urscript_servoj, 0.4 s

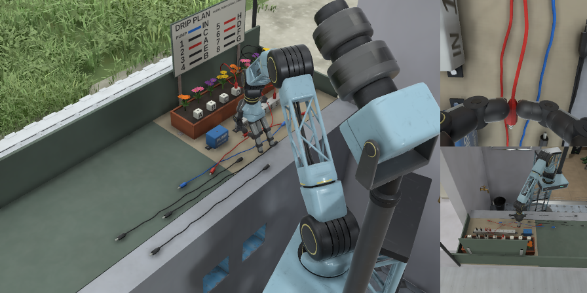R joints 42 39 -6 93 9 48 145, 562 -518 960, 4 2 -100, -95 31 -3, 6, tips 0 -17 157, 30 110 168, 0 13 160, -30 102 173. Torso joints 517. Camera -88 957 2276, 36 -67 -65, -88 -47 0
servoj([0.7379, 0.6873, -0.1112, 1.6258, 0.1529, 0.8301, 2.5330])
rq_move(244)
set_thumb([0.000, -0.017, 0.157])
set_index([0.030, 0.110, 0.168])
set_middle([0.000, 0.013, 0.160])
set_ring([-0.030, 0.102, 0.173])
set_torso([0.517])

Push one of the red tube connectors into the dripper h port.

servoj([0.5654, 0.5197, -0.2309, 1.6799, -0.0865, 0.6856, 2.6037])
rq_move(255)
set_thumb([0.000, 0.000, 0.147])
set_index([0.030, 0.098, 0.175])
set_middle([0.000, -0.014, 0.142])
set_ring([-0.030, 0.099, 0.175])
